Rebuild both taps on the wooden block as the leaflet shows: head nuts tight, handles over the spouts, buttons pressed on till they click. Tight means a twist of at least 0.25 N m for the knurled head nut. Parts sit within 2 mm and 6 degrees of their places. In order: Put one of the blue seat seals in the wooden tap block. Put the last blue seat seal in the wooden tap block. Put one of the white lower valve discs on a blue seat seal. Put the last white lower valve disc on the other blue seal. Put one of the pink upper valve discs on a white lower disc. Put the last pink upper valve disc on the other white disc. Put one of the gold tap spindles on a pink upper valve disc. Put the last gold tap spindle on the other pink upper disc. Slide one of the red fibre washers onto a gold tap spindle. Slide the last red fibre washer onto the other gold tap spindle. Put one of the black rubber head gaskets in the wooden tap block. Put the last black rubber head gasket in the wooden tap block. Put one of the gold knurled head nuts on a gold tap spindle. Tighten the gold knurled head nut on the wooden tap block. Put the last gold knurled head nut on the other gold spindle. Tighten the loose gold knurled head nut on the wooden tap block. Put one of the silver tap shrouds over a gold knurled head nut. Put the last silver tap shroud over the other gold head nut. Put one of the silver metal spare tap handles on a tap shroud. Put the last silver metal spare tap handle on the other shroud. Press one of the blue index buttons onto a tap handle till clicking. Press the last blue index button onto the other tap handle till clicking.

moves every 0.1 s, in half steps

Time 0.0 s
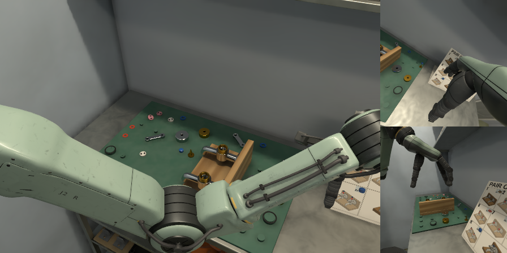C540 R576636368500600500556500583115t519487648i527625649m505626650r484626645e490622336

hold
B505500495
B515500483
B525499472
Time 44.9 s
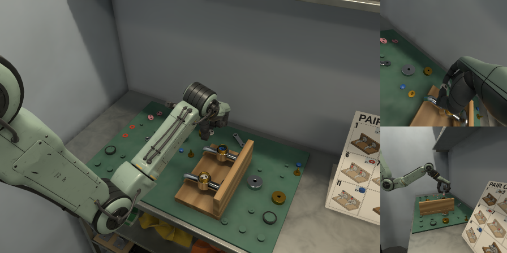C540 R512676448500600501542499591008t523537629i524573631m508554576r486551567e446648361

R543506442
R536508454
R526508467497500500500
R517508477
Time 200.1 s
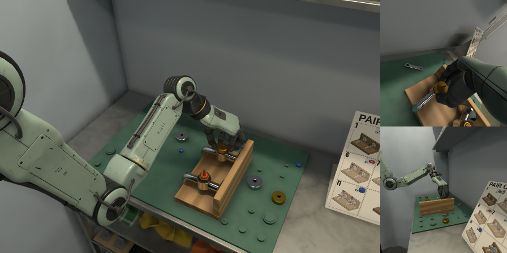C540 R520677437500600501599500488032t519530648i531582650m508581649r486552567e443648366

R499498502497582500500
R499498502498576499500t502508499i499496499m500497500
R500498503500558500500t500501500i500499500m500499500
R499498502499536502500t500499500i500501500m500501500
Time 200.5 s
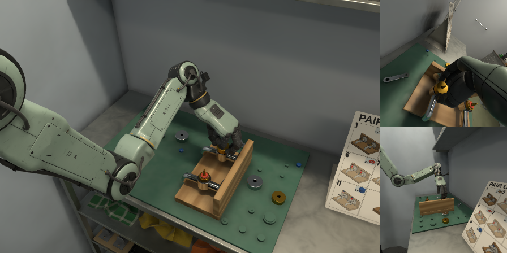C540 R520677437501600501582500442034t519529649i531583650m508582649r486552567e449642378

R500498500499516502500
Rt501499500i500501500
Ri500501500m500501500
Rt501498500i500502500m500502500
R500500500500496500500
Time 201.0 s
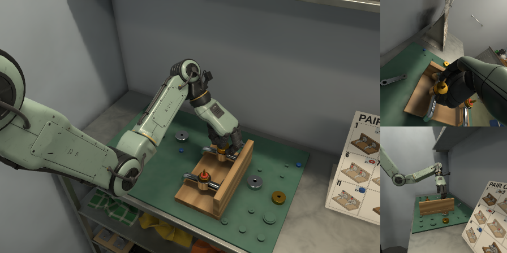C540 R519677437500600501579500439038t520527649i531585650m508584649r486552567e450641380

R500500500500482500500t500499500r500499501
R500502500500462500500r500498506
R498502499500438500500m500501501
R498500499500422500500r500499507
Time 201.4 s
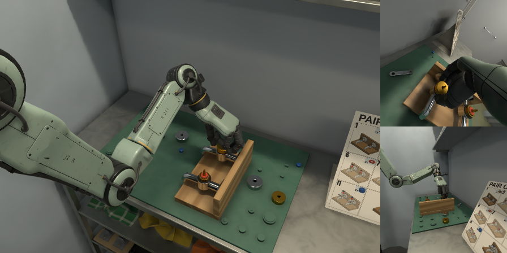C540 R520677437500600500590500457040t520526649i531586650m508585649r486550571e447645374

R501498498501420498500r500499505
R501500498501424498500r500499504
R500500500503426500500r500499503
R500500500502430501500
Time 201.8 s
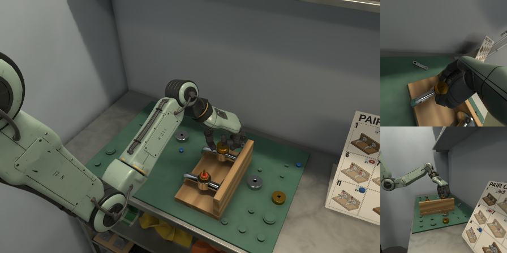C540 R519677437500600500599500516040t520526649i531586650m508586650r487549577e442649362

R501500498502432501500r500500502
R501500498503432500500i499501500
R500500500503434500500
R500500500503434500500
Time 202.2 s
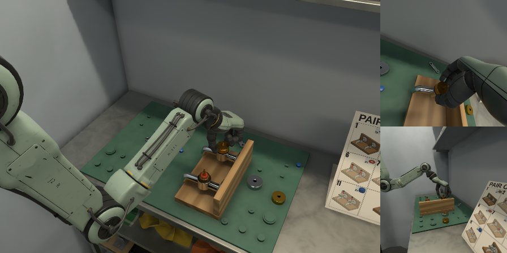C540 R519677437500600500577500564040t520526649i531586650m508586650r487548580e443650357

R500500500502434501500
R501500498500434500500
R503500500500432500500
R500500500500428503500
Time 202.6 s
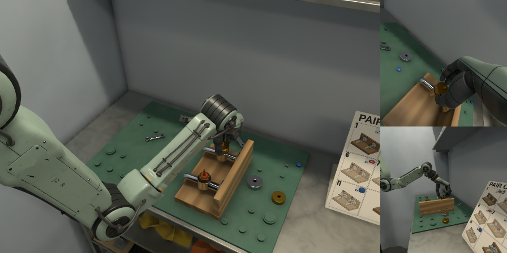C540 R519677437501600500529500596041t520526649i530587650m508586650r487548580e450648358

R500500500500424503500
R503500500500420503500
R503498500500418503500
R500498500499416502500
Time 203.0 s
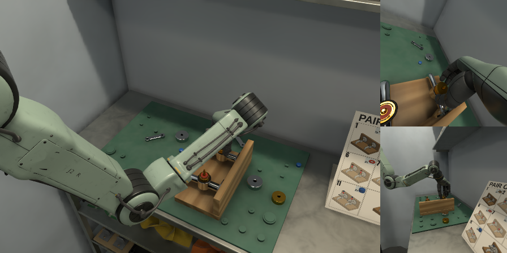C540 R519677437500600500469500595041t520526649i530587650m508586650r487548580e464642365

R500498500499416502500i500498500m500498500
R500498500499432502500i500495500m500495500
R500498500499456502500i500494500m500495500
R500498500499478502500t500504499i500499499m500499499
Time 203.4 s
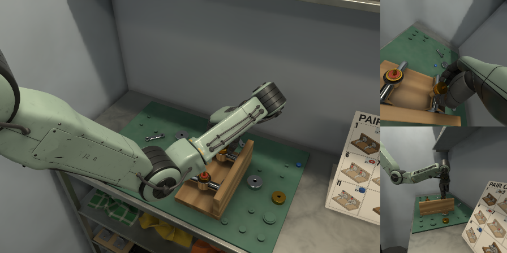C540 R520677437500600500426500568037t520526649i530582650m508582650r487548580e475634373

R500498500t501512498i500497499m500497498r500500498
R498500499499512502500t501519496i499493498m500493497r500500496
R500500500500530500500t502524494i499490498m500490497
R497500500500556500500r500500496
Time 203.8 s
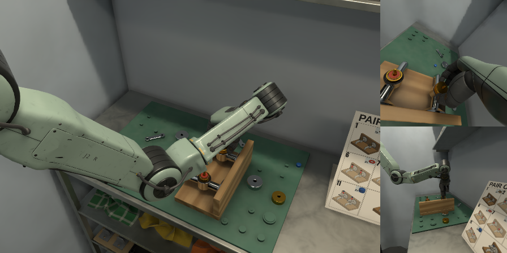C540 R520677437500600500432500573033t519529648i531581649m508581649r487548576e474635372

R497500500500578500500i499490498r500500497
R497500500500584500500t502521495i499491498r500500497
R497500500501584498500t502519496i499492498r500501497
R499500502501582498500t503518496i499493498m500492497r500501497
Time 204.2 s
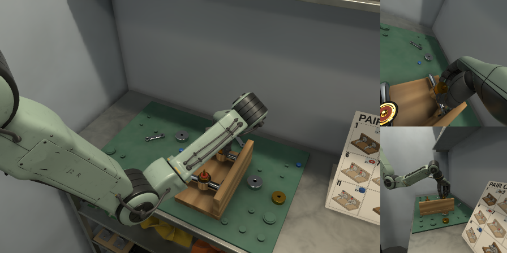C540 R520677437499600499479500598032t519529648i531581650m508581649r487549573e460644362

R499500502500578500500t503517496r500501497
R499500502500574500500t503515497i499494499m500493498r500501497
R499500502501572498500t503514497i499495499m499494498
R497500500500568497500r500501498
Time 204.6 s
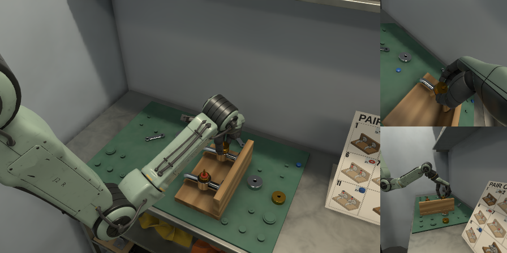C540 R520677437499600500544500590033t519529648i531581650m508581649r486550568e448649357

R497500500498566499500t503513497r500502499
R499500502498566499500
R499500502500566497500
R499500502501568498500
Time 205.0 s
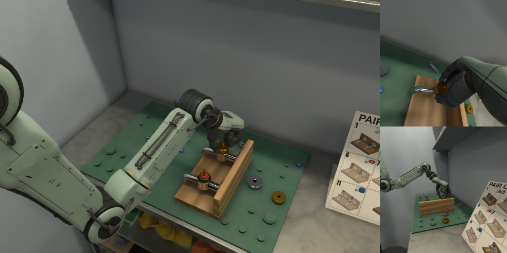C540 R520677437500600501582500557033t519529648i531581650m507581649r486552567e442650357

R499500502500568500500
R499500502497570500500t502514497i499493498
R499500502497572500500
R499500502498574499500
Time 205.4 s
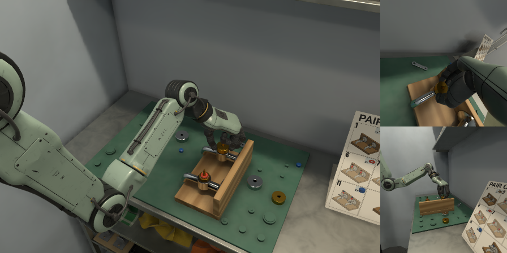C540 R520677437500600501600500507033t520530648i531581650m507581649r486552567e443648364

R499500502498578499500t502515497m500493498
R499500502497582500500
R499500502499574502500t501507499i499496499m500496499
R500498500499554502500t500499500i500499500m500499500
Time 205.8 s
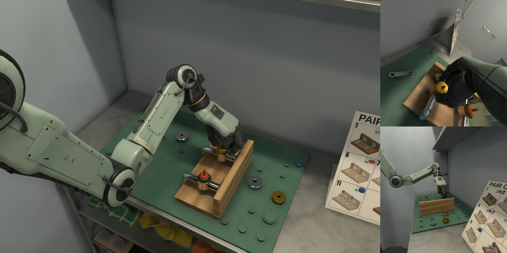C540 R520677437501600502587500451033t520530648i531582650m507582649r486552567e448643377

R500498500497532500500i500501500m500501500
hold
R497500500t501500500i500501500m500501500
Rt500499500i500501500m500501500
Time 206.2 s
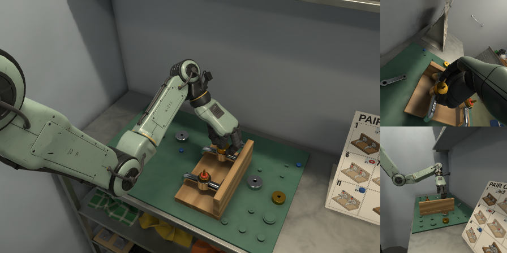C540 R520677437501600500579500439037t520528648i531584650m508583650r486552567e450641380

Rt500498500i500501500m500501500
R500500500500492500500t500499500i500501500
R500500500500478500500
R500500500500456500500
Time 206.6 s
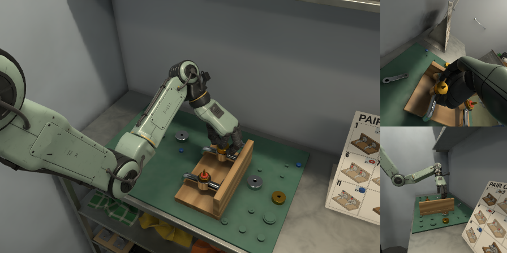C540 R520677437501600500582500443039t519527648i531585650m508584650r486552567e449642379

R500500500502434501500m500501500r500499502
R500500497502422501500r500498503
R500500497500420500500
R500500500501424498500r500499503
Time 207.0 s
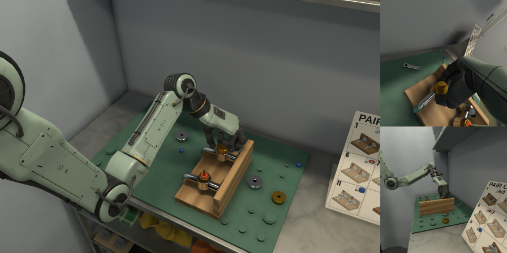C540 R519677437499600500600501498039t519526648i531585650m508585650r487550570e444648366

R500500500501428498500i500501500r500499504
R501500498503430500500r500499506
R501500498503432500500r500499506
R501500498502434501500m501501500
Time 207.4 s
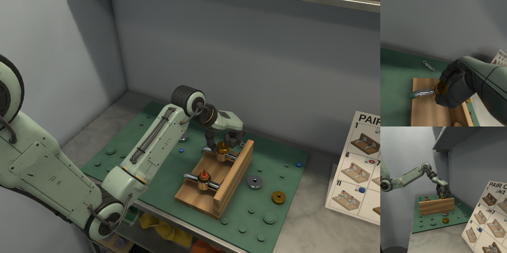C540 R519677437500600500586500550040t519526648i531586650m508585650r487549576e442650358

R500500500502434501500r500500503
R502500501503434500500
R501500498502432501500r500500501
R501500498500430500500
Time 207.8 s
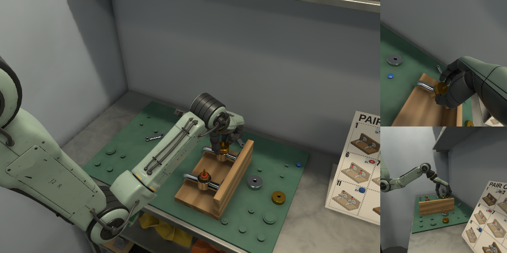C540 R519677437500600500556500583040t520526648i531586650m509586650r487549579e447649357

R503500500500430500500
R500500500500428503500
R500500500500424503500
R501500498500418503500
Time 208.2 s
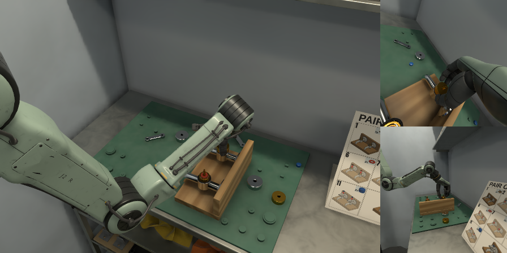C540 R519677437501600500495500600041t520526649i531586650m509586650r487549579e458645361

R503500500499414502500
R502498501499412502500
R500498500500420503500t500502500i500497500m500497500
R500498500500442503500t500505500i500495500m500495500
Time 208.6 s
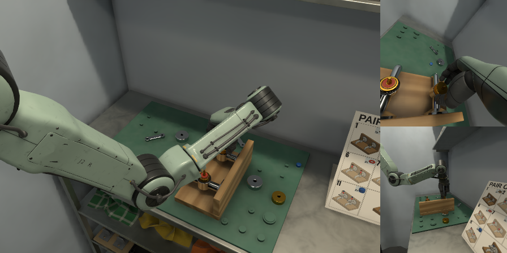C540 R520677437500600501436500577040t520526649i531585650m509586650r487549579e472636370

R500498500499464502500t499500500i500495500m500495500
Rt500504499i499499499m500499499
R497500500497502500500t501512497i499497499m499497498r500500497
R498500499499518502500t501518496i499495498m499495497
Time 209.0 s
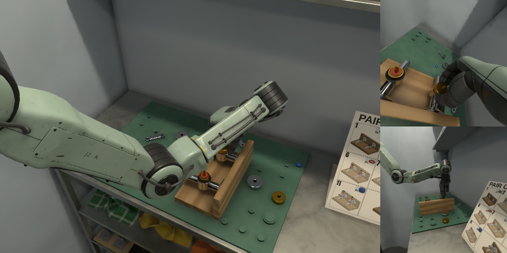C540 R520677437500600500426500567035t519528648i530582649m508582649r487549579e476633373

R498500499499540502500t501516497r500500496
R497500500500566500500t503518496i499493499m500494499r500500497
R497498500500582500500t503521495i499491498m500492498r500500497
R497498500500588500500t503520495r500500497
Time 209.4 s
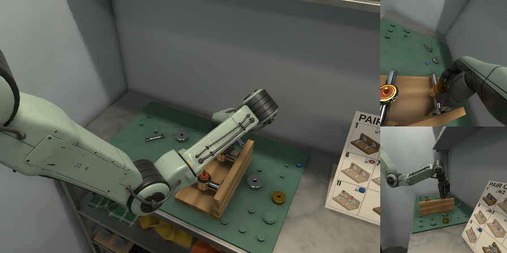C540 R520677437499600500462500592032t518530648i530581649m508581649r487549574e467641366

R496500502500586500500t504521495i499490498m500491498r500501497
R497500503501582498500t504519496i499491498m500492498r500501497
R499500502501578498500t504517496i499492498m500493498r500501497
R497500500500574500500t504516496i499493498m500494498r500501497
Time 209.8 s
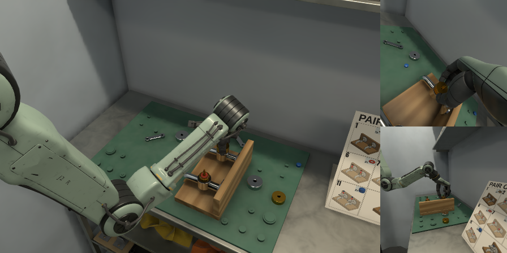C540 R520677437499600500517500599032t518530648i531581649m508581649r487550571e452647359

R496500502500570500500t504514497i499495499m500495499
R496500502500568497500t504513498m500496499r500501498
R497500500500568497500t504512498
R499500502500568500500
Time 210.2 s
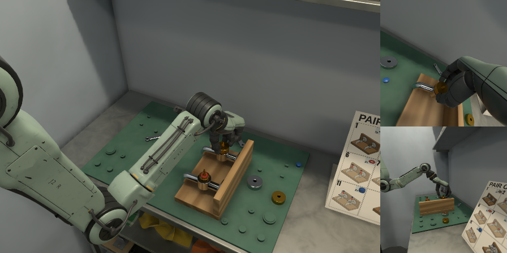C540 R520677437500600500569500572032t519530649i531581650m508581650r487551567e444650356

R497500503500568500500t503511498
R497500503500568500500t503510498i499495499m500496499
R499500502500568500500t503509498
R499500502498570499500
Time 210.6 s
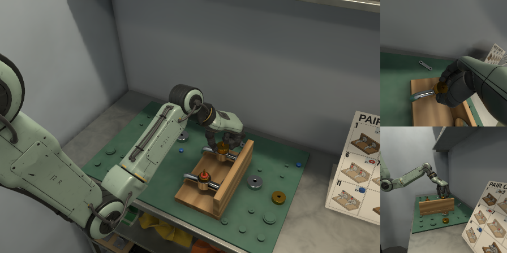C540 R520677437499600501596500528033t519530649i531582650m508582650r487551567e442649360

R499500504498574499500
R500500503498578499500
R500500503499582502500
R500500503499582502500t502508499i499496499m500497499
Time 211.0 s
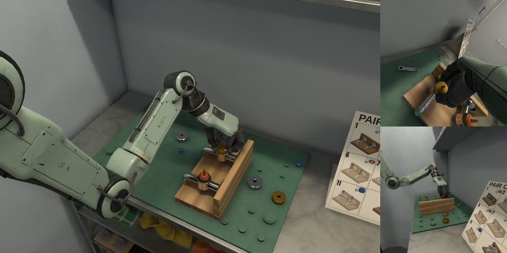C540 R519677437500600501595500470033t520530649i531582650m508581650r487551567e446646372

R500500503498564499500t500503500i500498500m500499500
R499500502498542499500t500499500i500501500m500501500
R499498502499522502500
R500500500499508502500t501499500i500501500m500501500
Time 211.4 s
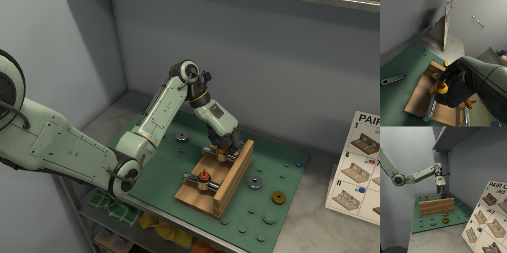C540 R519677437500600501580500439036t519528649i531583650m508583650r487551567e450641380

Rt501499500i500501500m500501500
Rt501497500i500503500m500502500
R500498500500498500500
R500500500500486500500t500499500m500502500r500499502
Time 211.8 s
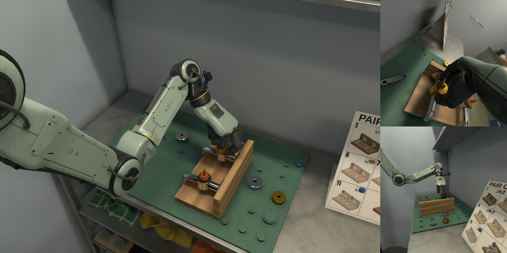C540 R519677437500600500579500439040t520526649i531586650m508585650r487551567e450641380

R500502500500468500500r500499506
R500502500500444500500r500498509
R500500500500424500500r500498508
R500498497503420500500r500499506
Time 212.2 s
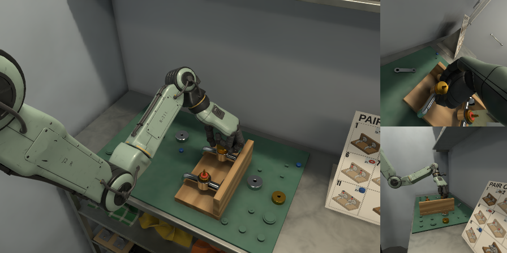C540 R519677437500600499597500476041t520526649i531586650m508586650r487549576e445646371

R500498497503422500500
R500500500501426498500r500500502
R500502500501430498500
R500500500502432501500
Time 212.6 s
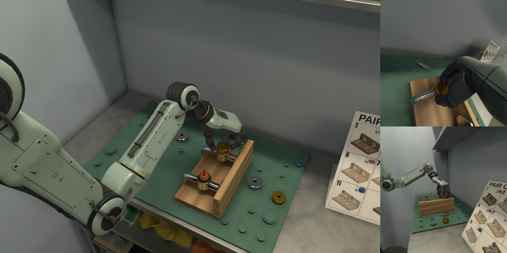C540 R519677437500600500597500526041t520526649i531586650m508586650r487548579e442649360

R501498498502432501500
R501500498503434500500
R501500498503434500500
R500500500502434501500
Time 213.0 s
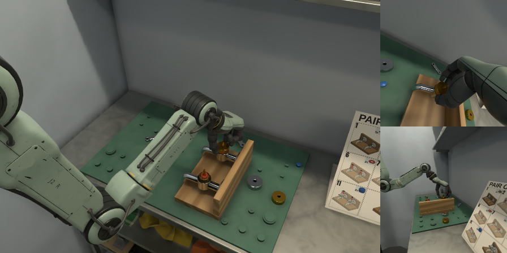C540 R519677437500600500571500571041t520526649i531586650m508586650r487548580e444650356

R500500500502434501500
R501502498502432501500
R503500500500430500500
R500500500499426502500
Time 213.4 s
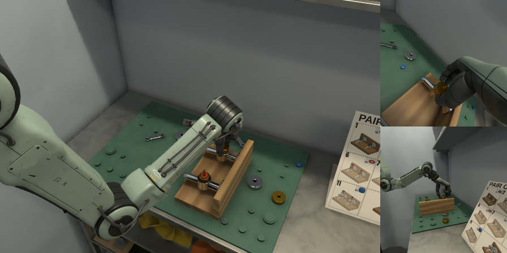C540 R519677437500600500526500597041t520526649i531586650m508586650r487548580e452647359

R500500500500420503500
R503500500500416503500
R503498500499414502500
R500498500499414502500t500501500i500499500m500499500
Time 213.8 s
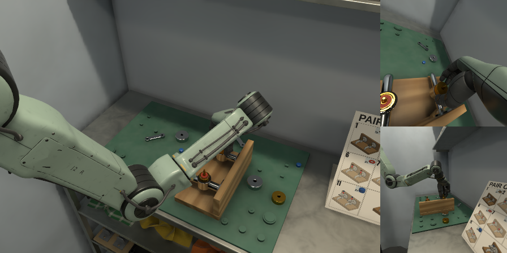C540 R520678437501600500465500594041t520526649i531586650m508586650r487548580e467640366

R500498500499428502500t500505500i500495500m500496500
R500498500499450502500i500495500m500495500
R498498499499472502500t499500500i500494500m501495500
Rt500503499i500499499m500499499
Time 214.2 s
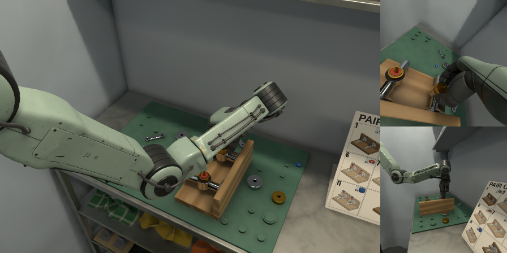C540 R520677437500600500425500566035t520528649i531582650m508582650r487548580e476633373

R499500502499510502500t500514497i499495498m500496498r500500498
R500500500499526502500t501524494i499491498m500491497r500500496
R500500500500550500500t502529492i498488497m500489496
R499500502500574500500r500500496
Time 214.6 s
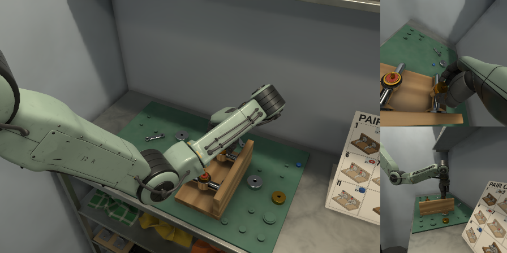C540 R520677437499600500434500575032t519530648i531580650m508581649r487548577e472637370

R499500502500586500500i498488497m499488496r500500497
R499500502500588500500t503526493r500500497
R499500502501584498500t503524493i499489497m499489496r500501497
R499500502500578497500m500490497r500501497
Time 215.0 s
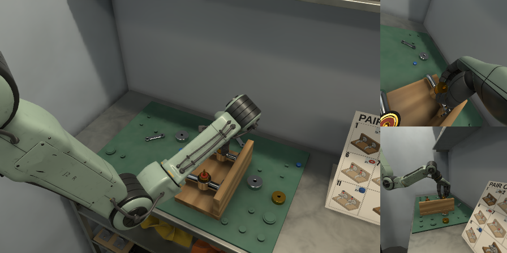C540 R520677437499600500493500600031t519530649i531580650m508581649r487549573e457646361

R499500502500574497500t503522494i499491498m500491497r500501497
R499500502501572498500t503521495r500501497
R499500502500568500500
R499500502498566499500t503520495i498491498m500491497r500502498
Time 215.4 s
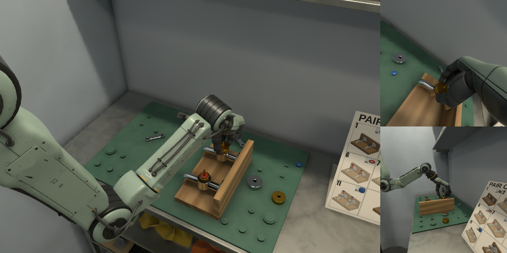C540 R520677437499600500553500585031t519530649i531580650m508581650r487550568e446649357

R499500502498566499500t503519495i498492498
R500500500498568499500m500492497
R500500500498568499500t503518495i499492498
R498500499498568499500
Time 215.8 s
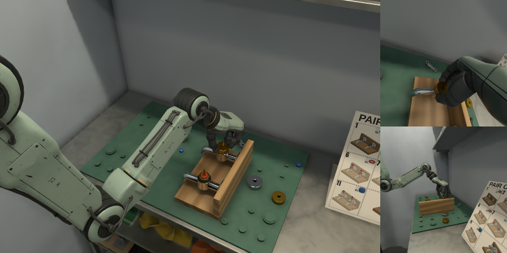C540 R520677437499600501588500547031t520530649i531580650m508581650r487552567e442650358

R500500500498568499500
R500500500498570499500t503519496i498491498m499490497
R500500500498574499500
R500500500499580502500t505520495
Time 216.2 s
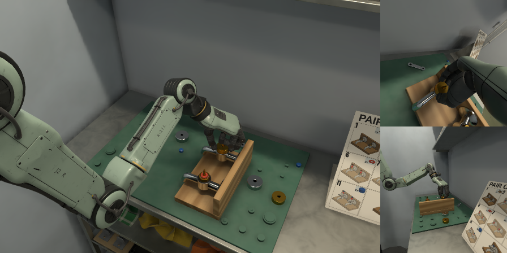C540 R520677437501600501600500495031t517530648i531580650m508582650r487552567e443648366

R498500499499584502500
R498500499497576500500t511518496
R500498503497556500500t512516496m500492497
R502498501499534502500t514515497i498491498
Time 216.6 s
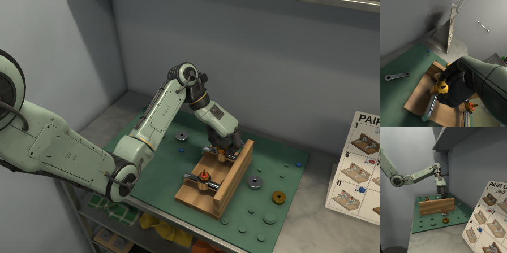C540 R520678437501600500583500444031t514531648i531581650m508581650r487552567e449642379

R498498499500516500500m500493497
R497498497t508516497m500492497
Rm500491497
Rt508516496
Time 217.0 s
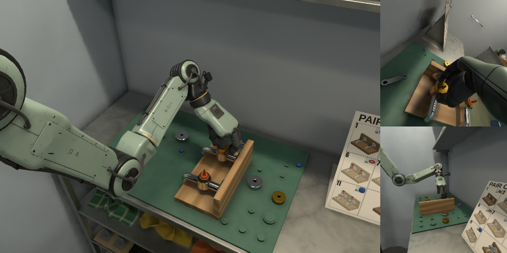C540 R520678437501600500579500439032t518530649i532580650m508582650r487552567e450641380

Rt505509498i499495498m500495498
Rt500501500i500499500m500499500
Rt500499500i500501500m500501500
hold
Rt501499500i499501500m500501500
hold
Rt500496500i500503500m500504500
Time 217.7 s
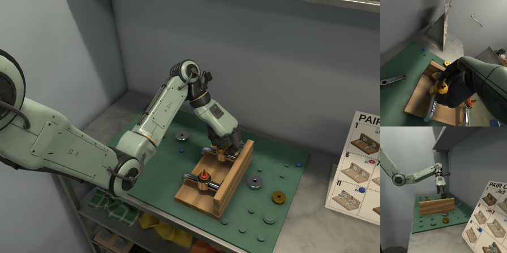C540 R519677437501600500579500439036t518528649i532583651m508584650r487552567e450641380

Ri500503500
Rt500498500m500502500
Rt501500500i499502500m500499500r500498505
Rt501501500r500498506
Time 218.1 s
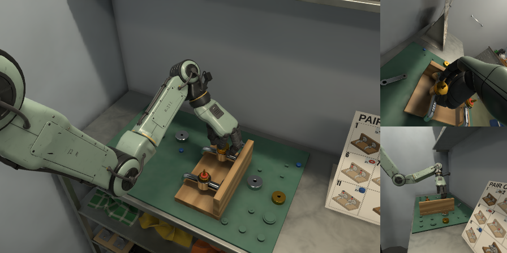C540 R519677437501600500579500439042t518525649i532586651m508587650r487551568e450641381

Ri499500500r500499506
Ri500499499r500499507
Rr500499506
Rr500499504
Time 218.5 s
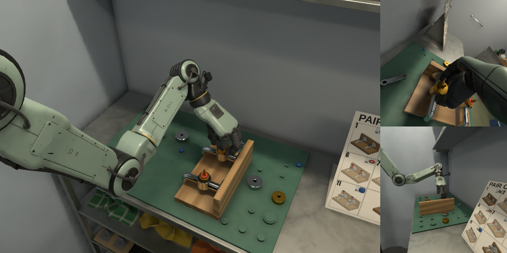C540 R519677437501600500579500439041t519526649i531586650m508586650r487549578e450641381

R500500500500492500500
R500500500500478500500
R501500498500460500500r500500501
R501500498500438500500
